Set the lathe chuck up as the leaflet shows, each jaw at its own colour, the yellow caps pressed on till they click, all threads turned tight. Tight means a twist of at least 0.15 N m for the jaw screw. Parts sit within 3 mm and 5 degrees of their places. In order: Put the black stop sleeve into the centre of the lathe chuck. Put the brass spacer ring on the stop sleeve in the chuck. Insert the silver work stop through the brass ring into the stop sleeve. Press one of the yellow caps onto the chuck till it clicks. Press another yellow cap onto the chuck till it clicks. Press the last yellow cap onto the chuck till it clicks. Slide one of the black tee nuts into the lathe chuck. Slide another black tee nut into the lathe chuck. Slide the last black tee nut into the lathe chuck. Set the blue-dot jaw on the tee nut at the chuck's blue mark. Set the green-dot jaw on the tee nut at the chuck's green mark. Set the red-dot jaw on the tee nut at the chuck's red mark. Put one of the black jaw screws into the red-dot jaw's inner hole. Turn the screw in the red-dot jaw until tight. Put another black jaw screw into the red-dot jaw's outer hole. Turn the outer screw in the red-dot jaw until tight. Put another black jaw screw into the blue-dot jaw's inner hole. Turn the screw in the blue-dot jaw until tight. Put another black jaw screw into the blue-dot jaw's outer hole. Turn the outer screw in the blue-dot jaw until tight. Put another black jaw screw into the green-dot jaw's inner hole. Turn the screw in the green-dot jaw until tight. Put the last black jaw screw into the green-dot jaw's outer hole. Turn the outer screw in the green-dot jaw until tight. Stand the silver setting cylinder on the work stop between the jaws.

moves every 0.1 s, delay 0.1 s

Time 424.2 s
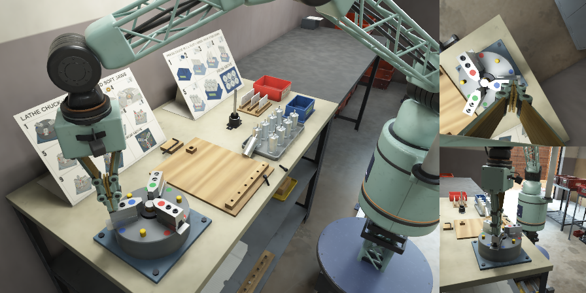C536 R435638381500600500407500463000e542521421

R500500500501457500500
R500500499500458500500
R500500500500458500500
R500500500500458500500
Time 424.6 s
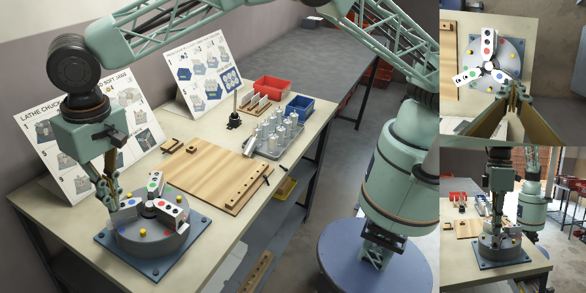C536 R435638381500600500453500412000e542522421

R500501500500462500500
R500503500500478500500
R500505500500498500500
R500505500500521500500
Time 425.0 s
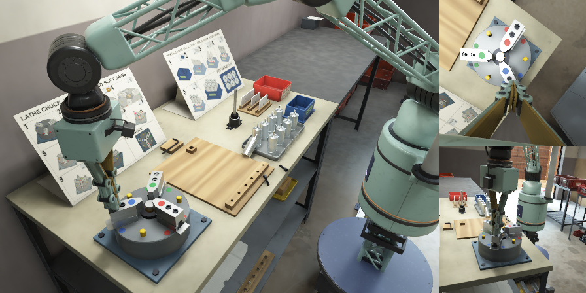C536 R435638381499600500484500401000e542522421

R500505500500536499500
R500505500500543499500
R500505500500544500500
R500505500500544501500
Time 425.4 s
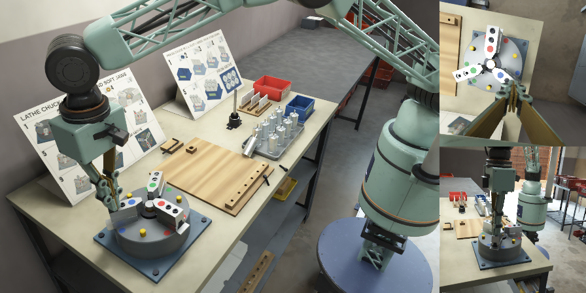C536 R435638381500600500435500424000e541522421

R500505500500544500500
R500505500500544499500
R500505500500544499500
R500505500500544501500
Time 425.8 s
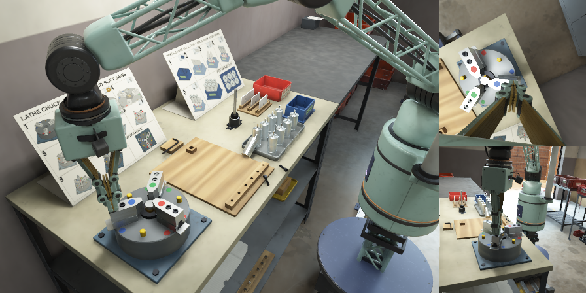C536 R435638381500600500403500477000e541522421

R500505500500544501500
R500505500500543500500
R500505500500531499500
R500505500500514499500
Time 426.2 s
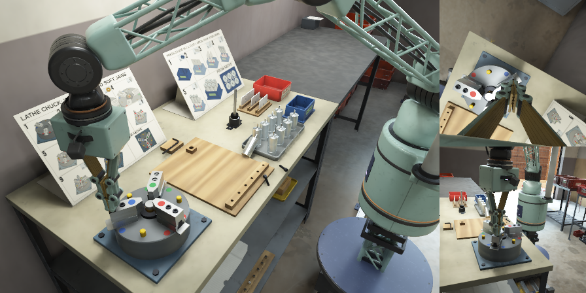C536 R435638381500600500405499532000e541522421

R500505500500504500500
hold
hold
R500502500
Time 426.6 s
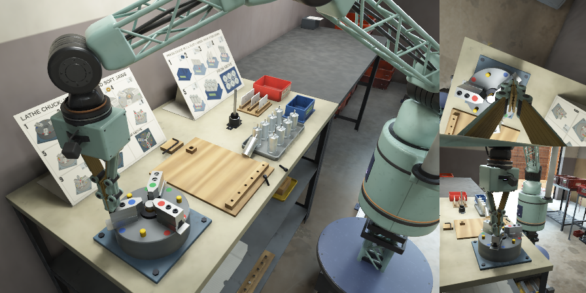C536 R435638381499600500406499535000e542522421

R500499500500501499512
R499497497
R497496493500503500500
R497498492
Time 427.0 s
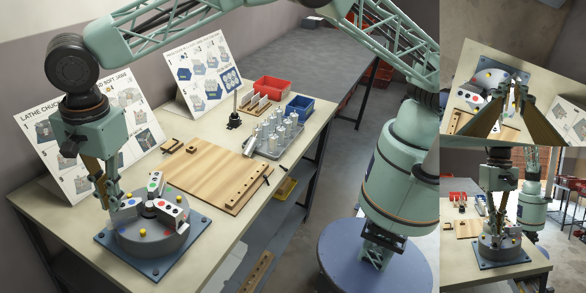C536 R435637379500600500407500537018e541523420

hold
R500502500
R500504501
R500504500
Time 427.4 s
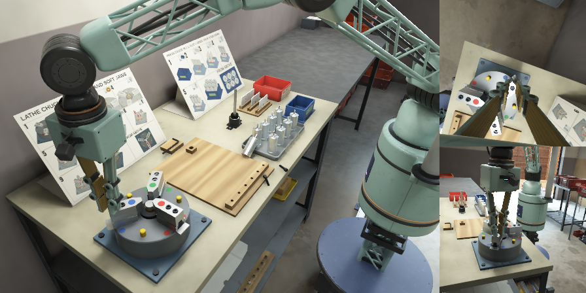C536 R434638379500600500407500538018e541524420

hold
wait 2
R500502500
R500504500500500500482
hold
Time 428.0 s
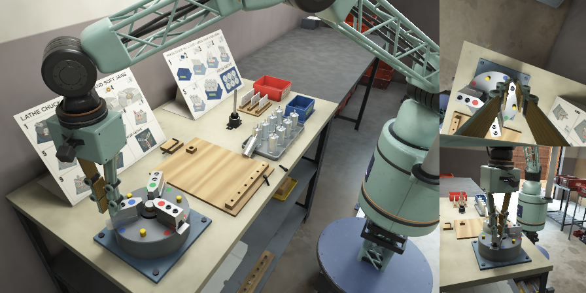C536 R434639378500600500407500538018e541524420

hold
hold
hold
hold
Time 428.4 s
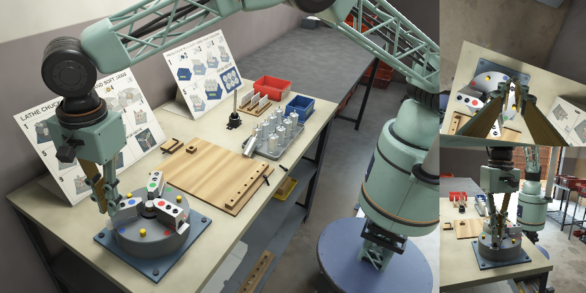C536 R434639378500600500407500538012e540524420

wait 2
R499503501499517500500
R498503502499535500500
R497503502500544500500
R498503502501544500500
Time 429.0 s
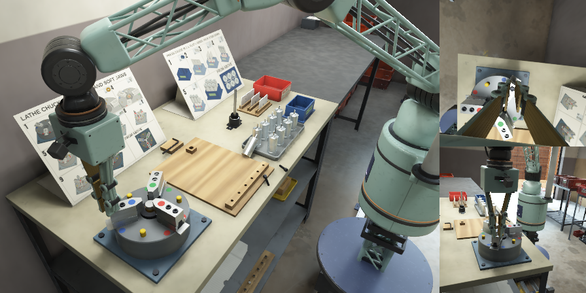C536 R433639379500600500429500571012e540525420

R498503503500543500500
R499503503500543500500
R499503503500543500500
R500503503500544500500
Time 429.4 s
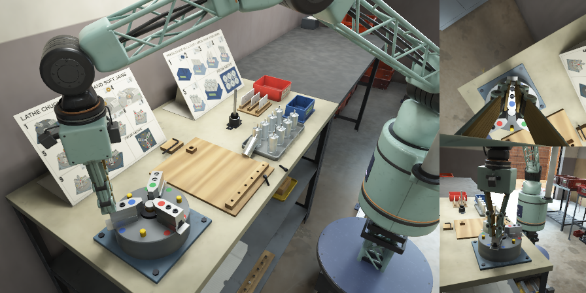C536 R433639380500600500476500597012e540525421

R501503503500544500500
R501503503500541500500
R501503502500526500500
R501503500500510500500
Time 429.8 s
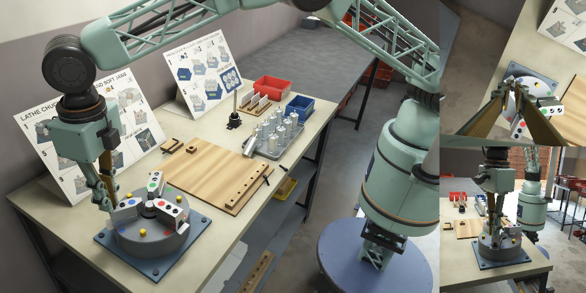C536 R433639382499600500536501593012e540524422

hold
hold
R500500500
hold
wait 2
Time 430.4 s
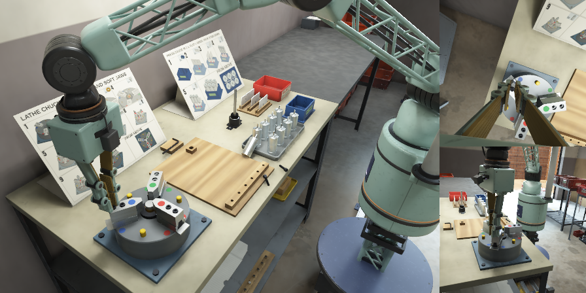C536 R433639382500600500538500593012e540524422

R500500500
hold
hold
hold
R500500500500500500510
R500500500500500500506
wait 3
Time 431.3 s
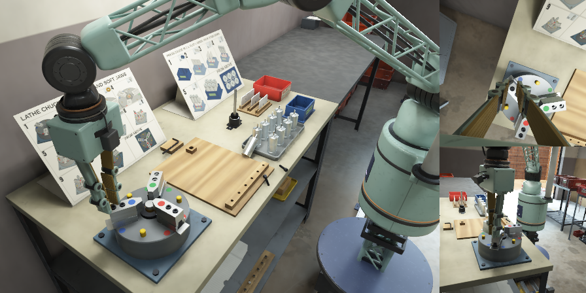C536 R433639382500600500538500593018e540524422

hold
hold
R500500499500489500500
R500500497500473500500
R500500496500461500500
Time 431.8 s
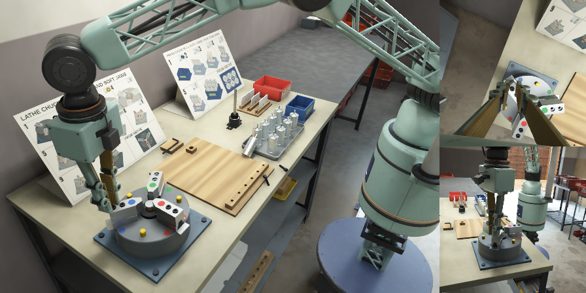C536 R433639381500600500521500598018e540524422

R500500496500458500500
R500500497500457500500
R501500497500457500500
R502500497500458500500
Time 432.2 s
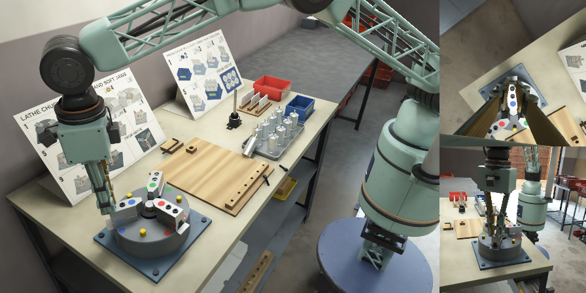C536 R433639380500600500459500591018e540525421

R502500497500458500500
R502500497500458500500
R503500497500458500500
R503500498500468500500
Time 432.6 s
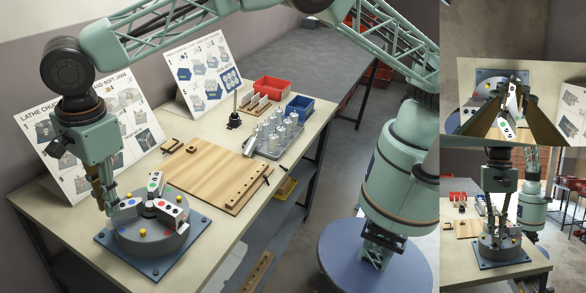C536 R434639379500600500414500551018e540525420

R501500499500485500500
hold
hold
hold
R500502501
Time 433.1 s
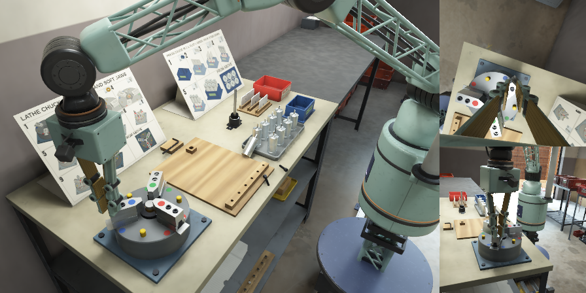C536 R434639378500600500408500539018e540524420

R500504501500500500482
hold
hold
hold
R500503500
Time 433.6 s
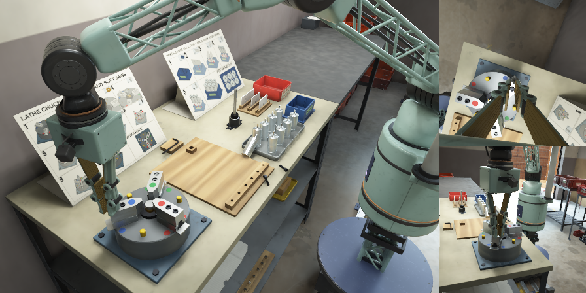C536 R434639378500600500408500539011e540524420

hold
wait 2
R499503501500518500500
R498503502500535500500
R498503502500543500500
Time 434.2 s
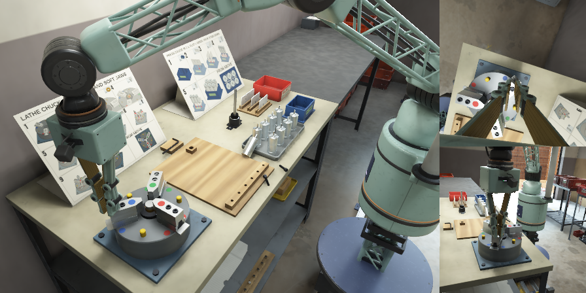C536 R434639379500600500416500554010e540525420

R498503503500543500500
R498503503500542500500
R499503502500532500500
R500503502500521500500
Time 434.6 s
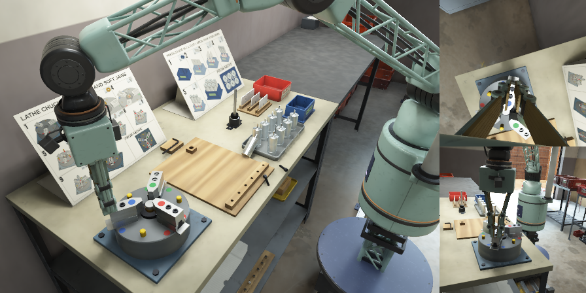C536 R433639380500600500460500592010e540525421

R500503501500515500500
R500503501500515500500
R500503501500515500500
R500503501500514500500
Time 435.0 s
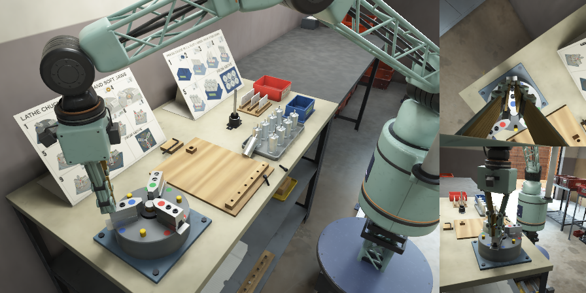C536 R433639380500600500482500598010e540525421

R500503501500514500500
R500503502500520500500
R501503502500531500500
R501503503500538500500
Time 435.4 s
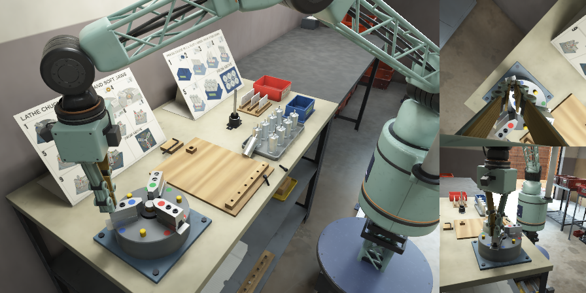C536 R432639381500600500502500600010e540525421

R501503502500528500500
hold
hold
hold
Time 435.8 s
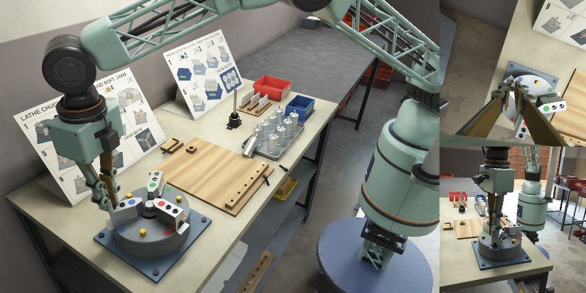C536 R433639382500600500538500592010e540524422

R500500500
hold
hold
hold
R500500500500500500510
R500500500500500500507
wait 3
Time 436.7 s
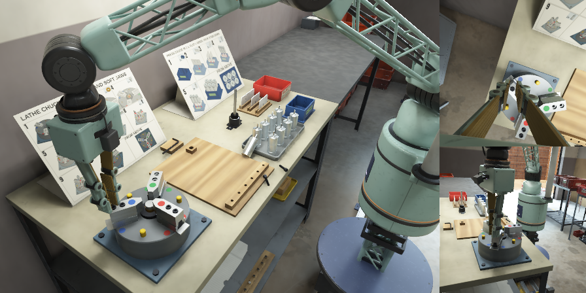C536 R433639382500600500538500592018e540524422

hold
R500500499500495500500
R500500498500480500500
R500500497500465500500
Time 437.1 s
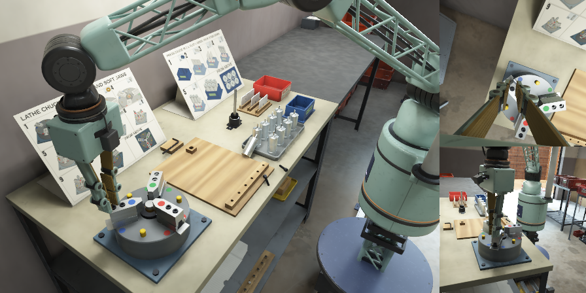C536 R433639381500600500533500595018e540524421

R500500496500458500500
R500500496500457500500
R501500496500457500500
R501500497500457500500
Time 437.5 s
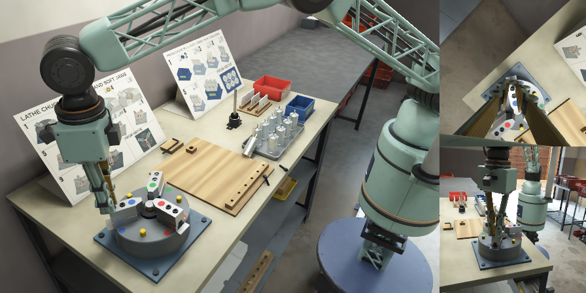C536 R433639380500600500473500596018e540525421

R502500497500458500500
R502500497500458500500
R503500497500457500500
R503500498500462500500
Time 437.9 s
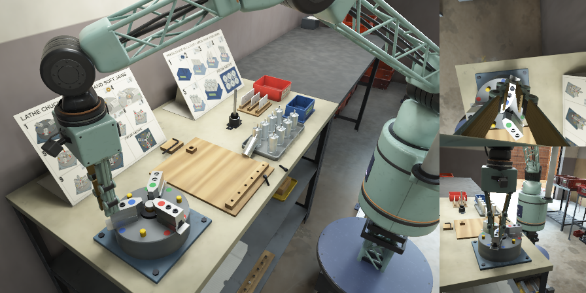C536 R433639379500600500422500563018e540525420

R502500499500479500500
R500500500500493500500
hold
hold
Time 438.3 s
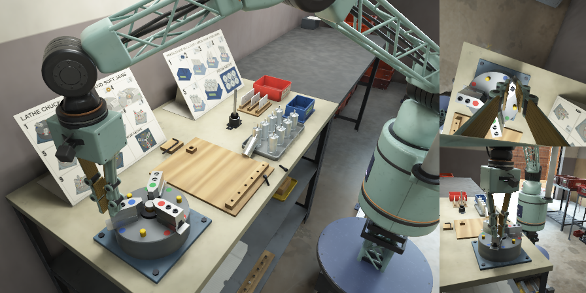C536 R434639378500600500408500539018e540524420

R500502500
R500503500500501500482
R500504500
hold
hold
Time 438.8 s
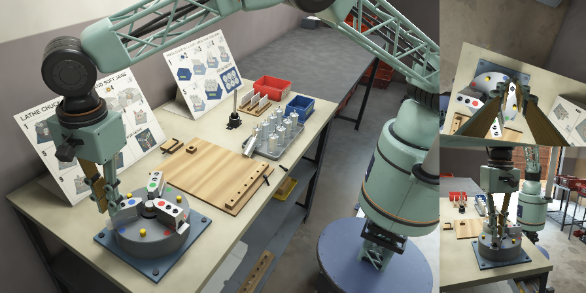C536 R434639378500600500408500539013e540524420

hold
hold
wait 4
R499503501500517500500
R498503502500534500500
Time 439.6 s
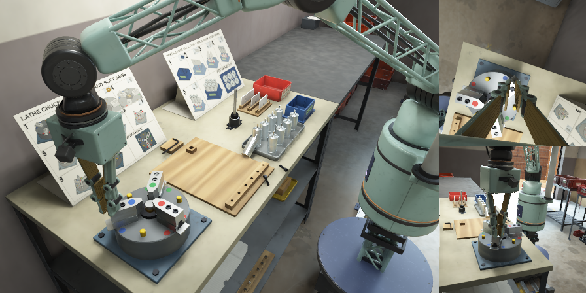C536 R434639378500600500409500541012e540524420

R498503502500542500500
R498503503500543500500
R499503503500543500500
R499503503500544500500
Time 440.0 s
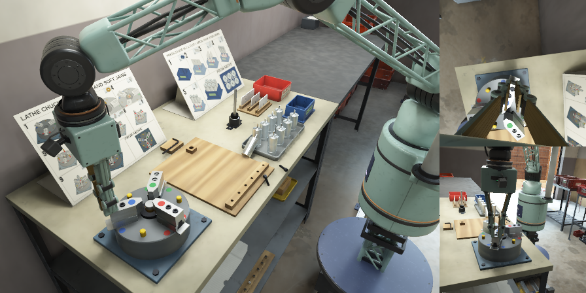C536 R433639379500600500448500586012e540525421

R500503503500543500500
R500503503500543500500
R501503503500543500500
R501503503500541500500
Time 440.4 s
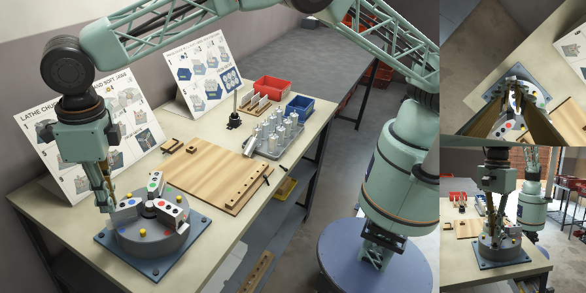C536 R432639381500600500508500600011e540525421

R501503502500526500500
R501503500500511500500
hold
hold
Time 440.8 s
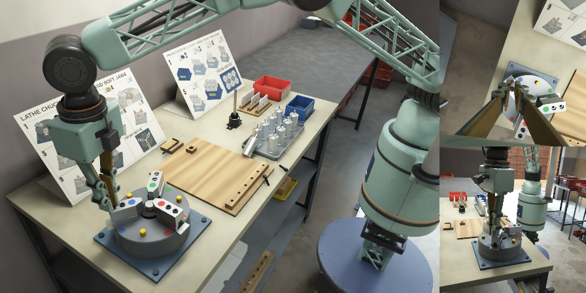C536 R433639382500600500537500593010e540524422

R500500500500500500500
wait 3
R500500500500500500510
R500500500500500500507
hold
hold
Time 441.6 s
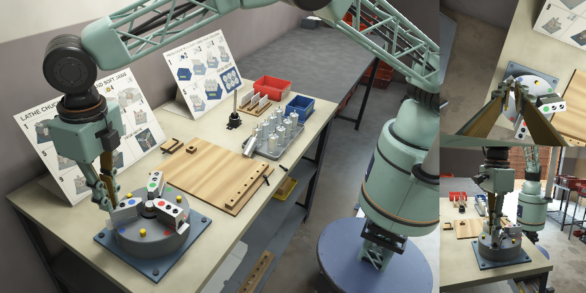C536 R433639382499600500537500593018e540524422

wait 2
R500500500
R500500498500487500500
R500500497500470500500
R499500496500459500500
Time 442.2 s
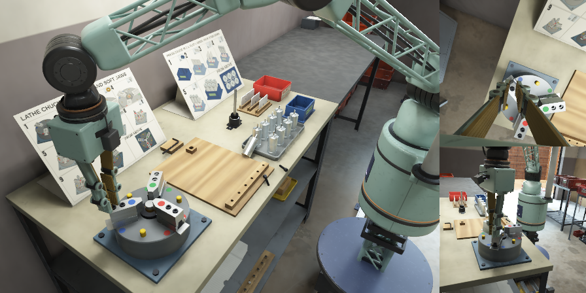C536 R433639381500600500525500597018e540524421

R500500497500457500500
R501501497500458500500
R502500497500458500500
R501500496500457500500
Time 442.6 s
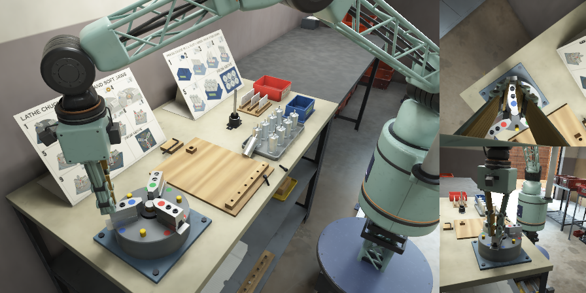C536 R433639380500600500464500593018e540524421

R502500497500457500500
R503500497501458500500
R503500498500459500500
R502500498500472500500
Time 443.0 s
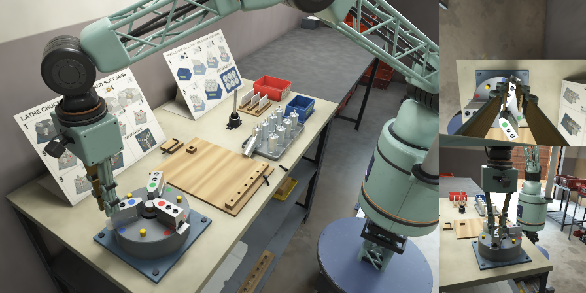C536 R434639379500600500417500555018e540524420

R501500500500488500500
hold
hold
R499502500
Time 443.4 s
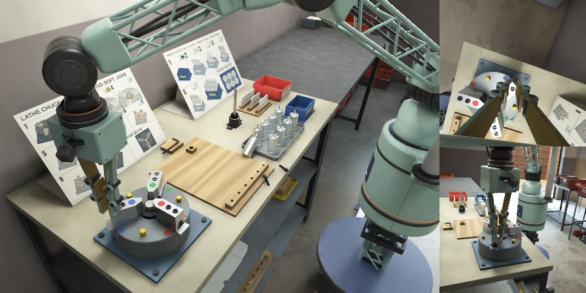C536 R434639378500600500408500539018e541524420

R499503500500501500482
R500504500
hold
hold
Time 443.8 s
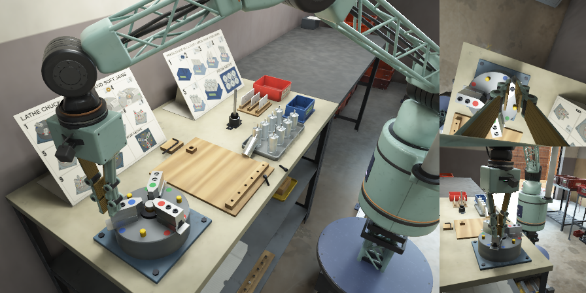C536 R434639378500600500408500539012e540524420

R500503500
hold
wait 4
R499503501500517500500
R498503502500534500500
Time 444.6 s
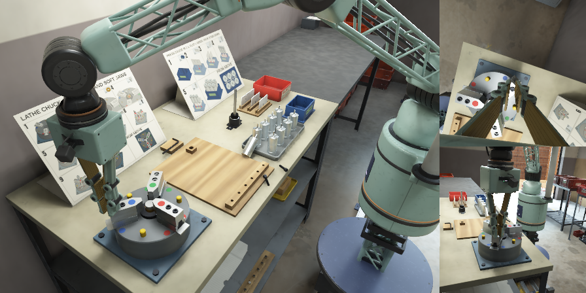C536 R434639378500600500409500541012e540524420

R498503502500542500500
R498503502500543500500
R498503503500543500500
R499503503500544500500
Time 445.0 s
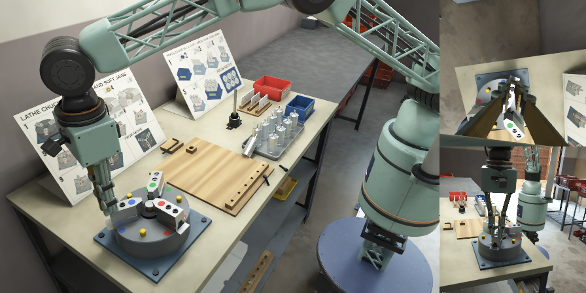C536 R433639379500600500448500585011e539525421

R500500500500498500500
hold
hold
hold
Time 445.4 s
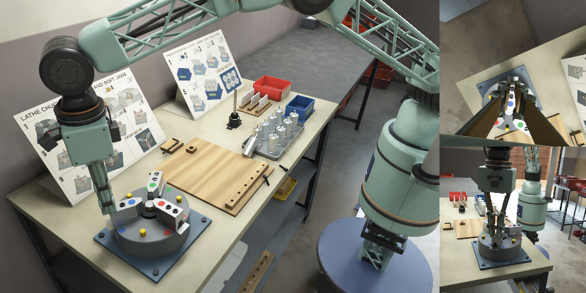C536 R433639380500600500454500589011e539525420

hold
R500501500
R500501500500502500500
R500502501500512500500
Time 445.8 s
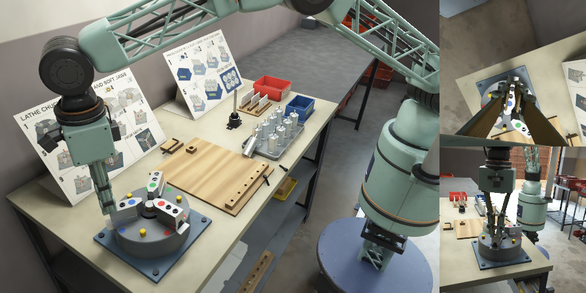C536 R433639380500600500454500589010e539525420

R499502501500520500500
R500502501500516500500
R500502500500508500500
hold
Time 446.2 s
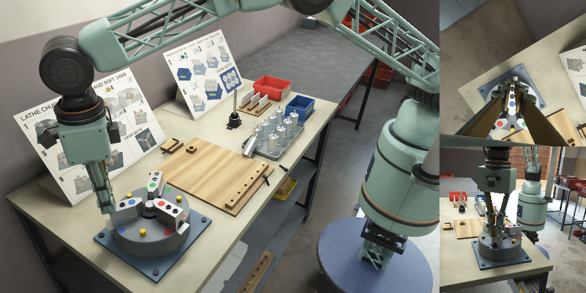C536 R433639380500600500471500596011e539525421

hold
R500500500500500500500
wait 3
R500500500500500500510
R500500500500500500507
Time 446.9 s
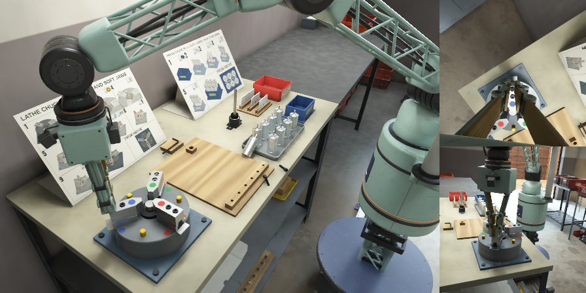C536 R433639380500600500472500596011e539525421

hold
hold
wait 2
R500501500500500500482
hold
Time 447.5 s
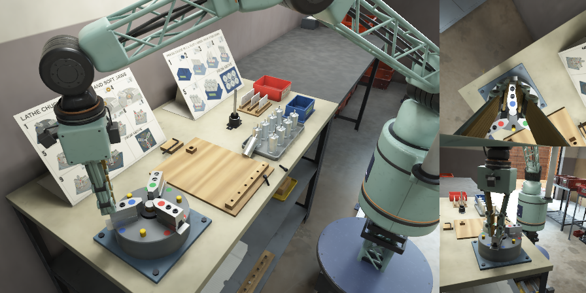C536 R433639380500600500472500596015e539525421

hold
hold
hold
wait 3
R500501501500517500500
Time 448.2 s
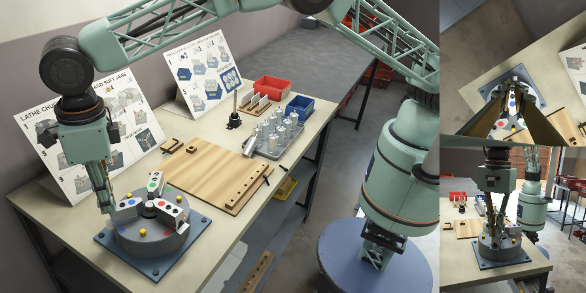C536 R433639380500600500472500596011e539525421

R500501502500534500500
R500502502500531500500
R500502501500515500500
hold
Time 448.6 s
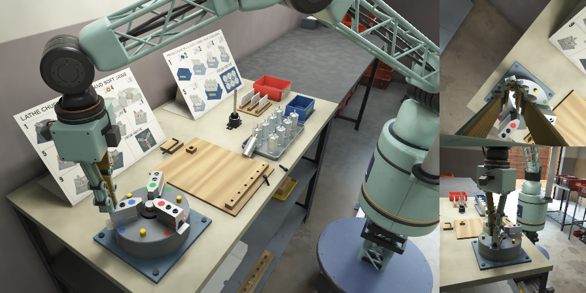C536 R432639381500600500507500600012e539525421

hold
R500500500
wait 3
R500500500500500500510
R500500500500500500506
hold
